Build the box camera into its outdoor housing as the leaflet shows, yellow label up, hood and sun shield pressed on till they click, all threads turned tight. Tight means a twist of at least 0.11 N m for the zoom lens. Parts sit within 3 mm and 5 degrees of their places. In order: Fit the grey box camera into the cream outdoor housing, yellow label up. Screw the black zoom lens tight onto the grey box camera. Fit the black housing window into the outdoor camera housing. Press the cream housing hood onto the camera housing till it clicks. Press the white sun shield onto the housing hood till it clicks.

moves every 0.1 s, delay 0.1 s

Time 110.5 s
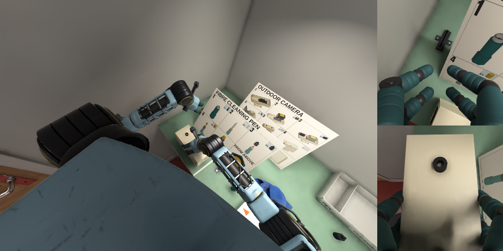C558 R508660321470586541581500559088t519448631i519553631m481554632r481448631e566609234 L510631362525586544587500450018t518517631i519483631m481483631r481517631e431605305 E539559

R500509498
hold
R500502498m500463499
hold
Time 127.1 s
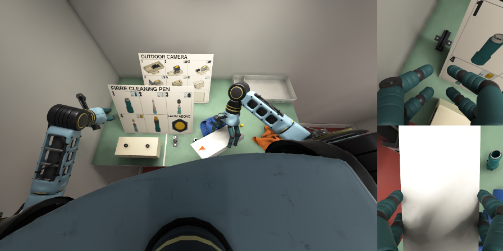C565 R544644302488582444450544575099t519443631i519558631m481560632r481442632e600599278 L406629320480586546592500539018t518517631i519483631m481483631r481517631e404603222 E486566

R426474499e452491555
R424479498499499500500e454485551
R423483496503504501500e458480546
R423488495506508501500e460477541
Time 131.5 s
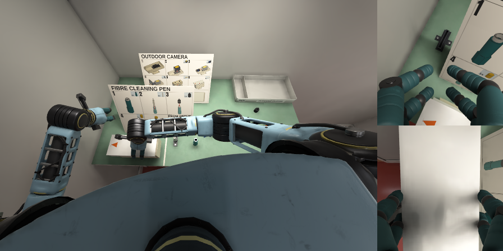C565 R442656294470595501502499600099t519443631i519558631m481560632r481441632e535599296 L406629320480586546592500539018t518517631i519483631m481483631r481517631e404603222 E486566

R502513499t499530501i500451497m500453501r500547499
R502513499
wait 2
R502508499
R502503499e500498502
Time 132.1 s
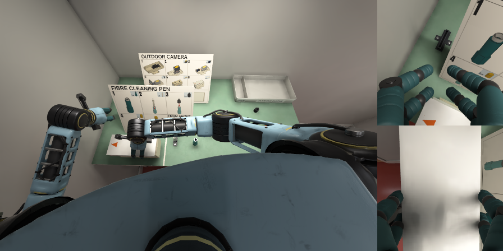C565 R441656294470595501502500600099t519443631i519559631m481561632r481442632e534599296 L406629320480586546592500539018t518517631i519483631m481483631r481517631e404603223 E486566

R502500499e500498503
R502497499
R502497499
hold
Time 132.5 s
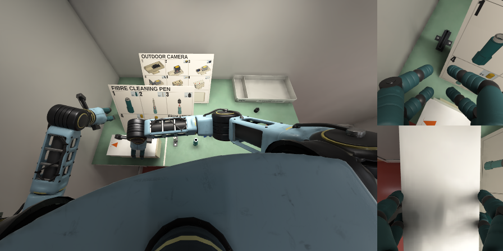C565 R442656294471596501502500600099t519443631i519559631m481561632r481442632e535598296 L406630320480586546592500539018t518517631i519483631m481483631r481517631e404603222 E486566

hold
R502499499t500522502i500463501m500465503r500535501
R502500499t500507501i500487502m500488503r500512502
Rt500499500i500501500m500501500r500499500
Rt500497500i500503500m500503500r500497500
Rt500495501i500505501r500496501
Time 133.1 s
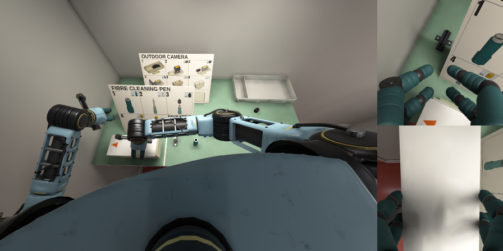C565 R442656294470595501502500600103t519441631i519561631m481563631r481440631e535599296 L406629320480586546592500539018t518517631i519483631m481483631r481517631e405603222 E486566

Rt500492500i500506500m500501500r500495500
Rt500494500i500504500r500495500
Rm500501500
Rr500499500
Rt500501500
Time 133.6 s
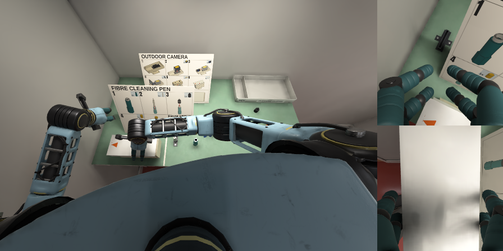C565 R442656294470595501502500600112t519433631i519567631m481566631r481433631e535599296 L406630320480586546592500539018t518517631i519483631m481483631r481517631e404603222 E486566

R502493499
R503483499
R505468499m500499500
R507456499
R508447499
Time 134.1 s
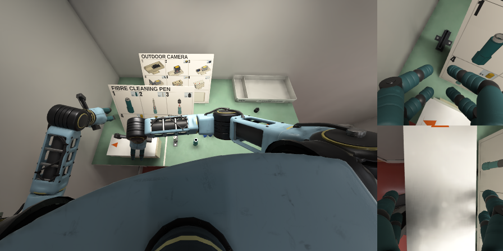C565 R443651294470595501502499600112t519434631i519567631m481566631r481434632e536598298 L406630320480586546592500539018t518517631i519483631m481483631r481517631e404603222 E486566

R509443499500500499500e499486515
R508444499
R507449499
R506458499
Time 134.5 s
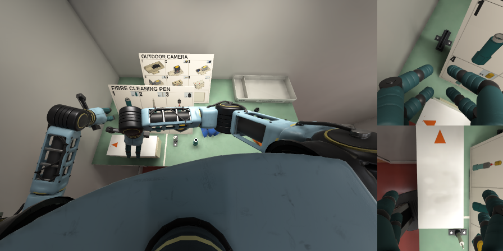C565 R445634294470595501502499600112t519434631i519567631m481566631r481434632e536594302 L406629320480586546592500539018t518517631i519483631m481483631r481517631e404603222 E486566

R505467499
R504478499
hold
R502495499
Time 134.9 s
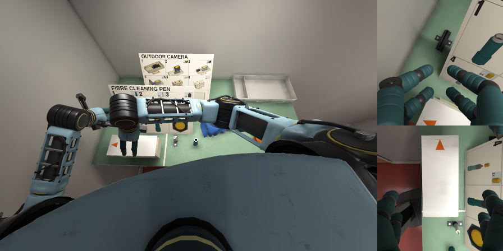C565 R446621294471596501502499600112t519434631i519567631m481566631r481434632e535591304 L406629320480586546592500539018t518517631i519483631m481483631r481517631e404603222 E486566

hold
hold
hold
hold
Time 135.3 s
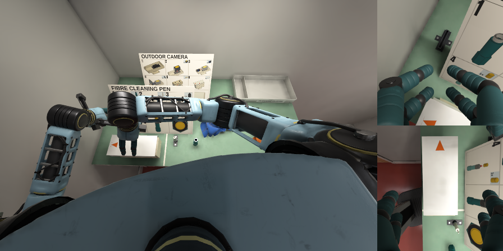C565 R447620294471596501502500600112t519434631i519567631m481566631r481434632e535591304 L406629320480586546592500539018t518517631i519483631m481483631r481517631e404603222 E486566

hold
hold
hold
hold
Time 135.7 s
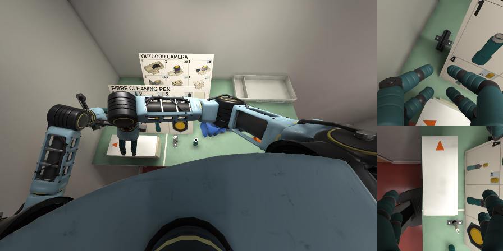C565 R447620294471596501502500600112t519434631i519567631m481566631r481434632e535591304 L406629320480586546592500539018t518517631i519483631m481483631r481517631e404603222 E486566

hold
hold
hold
hold
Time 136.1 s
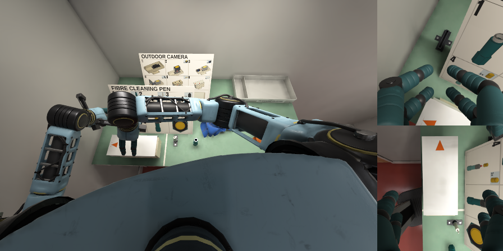C565 R447620294471596501502500600112t519434631i519567631m481566631r481434632e535591304 L406629320480586546592500539018t518517631i519483631m481483631r481517631e404603222 E486566

done
